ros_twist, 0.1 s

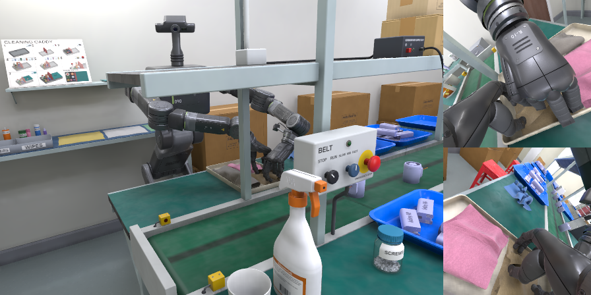R 535 119 21, 11 0 -99, 5 100 0, 34, tips 15 24 124, 23 74 125, 6 72 125, -10 41 63, -22 40 57. L 620 114 20, -4 0 -100, -4 100 0, 33, tips 15 -25 124, 24 -74 125, 7 -72 125, -10 -41 62, -22 -40 57. Base. Camera 1482 -620 461, -83 49 -27, 51 86 -5

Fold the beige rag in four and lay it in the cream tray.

right_twist: {linear: {x: 0.004, y: -0.005, z: 0.002}, angular: {x: 0.00, y: 0.00, z: 0.00}}
right_gripper: {position: 0.050}
right_thumb: {thumb_x: 0.000, thumb_y: -0.019, thumb_z: -0.002}
right_index: {index_x: 0.004, index_y: 0.014, index_z: -0.003}
right_middle: {middle_x: 0.000, middle_y: 0.000, middle_z: 0.000}
right_ring: {ring_x: 0.000, ring_y: 0.000, ring_z: 0.000}
right_little: {little_x: 0.000, little_y: 0.000, little_z: 0.000}
left_twist: {linear: {x: 0.000, y: 0.000, z: 0.000}, angular: {x: 0.00, y: 0.00, z: 0.00}}
left_gripper: {position: 0.050}
left_thumb: {thumb_x: -0.003, thumb_y: 0.022, thumb_z: -0.002}
left_index: {index_x: 0.000, index_y: 0.000, index_z: 0.000}
left_middle: {middle_x: 0.000, middle_y: 0.000, middle_z: 0.000}
left_ring: {ring_x: 0.000, ring_y: 0.000, ring_z: 0.013}
left_little: {little_x: 0.000, little_y: 0.000, little_z: 0.000}
cmd_vel: {linear: {x: 0.000, y: 0.000}, angular: {z: 0.00}}
